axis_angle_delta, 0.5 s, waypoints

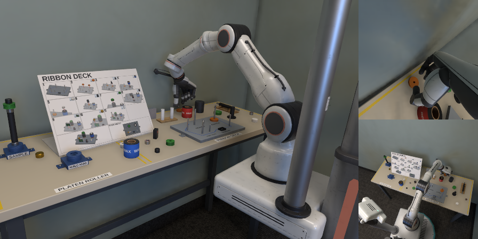R 772 -255 32, 0 -3 -100, 32 -95 3, 28, tips 23 32 155, 24 101 156, 9 62 105, -14 57 94, -30 56 84. Base. Camera -260 811 450, 66 -68 -32, -70 -71 5

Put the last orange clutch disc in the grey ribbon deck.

position: -0.1 -0.2 -3.6; rotation: -0.23 -0.39 -0.89 1.3; thumb: 0.0 -0.1 -0.1; index: 0.0 0.0 0.0; middle: 0.0 0.0 0.0; ring: 0.0 0.0 0.0; little: 0.0 0.0 0.0
base: 0.0 0.0 0.0
